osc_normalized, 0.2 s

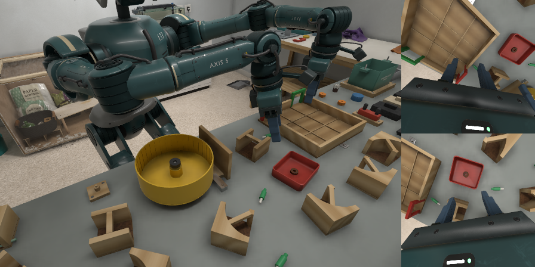R 570 32 145, 28 13 -95, 41 -91 0, 60. L 579 245 159, 0 0 -100, 12 -99 0, 46. Base. Camera 732 -443 477, -53 60 -59, 76 65 -2

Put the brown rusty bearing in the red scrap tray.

[-0.137, -0.067, 0.008, 0.000, 0.000, 0.000, -0.10, 0.000, 0.000, 0.000, 0.000, 0.000, 0.000, 0.16, 0.000, 0.000, 0.000]
